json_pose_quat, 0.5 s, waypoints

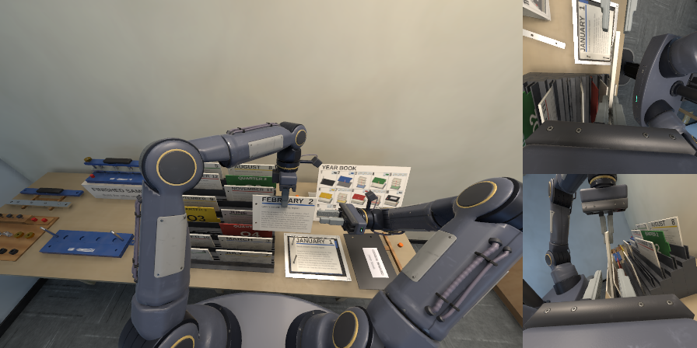R 387 -187 1070, 0 100 0, 94 0 -35, 28. L 406 -55 1119, -34 0 -94, -94 0 34, 5. Base. Camera 55 2 1594, 71 4 -70, 5 -100 0
{"right": {"position": [0.387, -0.187, 1.070], "rotation": [0.580, -0.580, -0.403, -0.406], "gripper": 0.028}, "left": {"position": [0.406, -0.055, 1.119], "rotation": [0.121, 0.696, -0.697, -0.123], "gripper": 0.005}, "base": [0.000, 0.000, 0.000]}

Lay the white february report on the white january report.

{"right": {"position": [0.387, -0.137, 1.071], "rotation": [0.583, -0.577, -0.401, -0.407]}, "left": {"gripper": 0.000}}
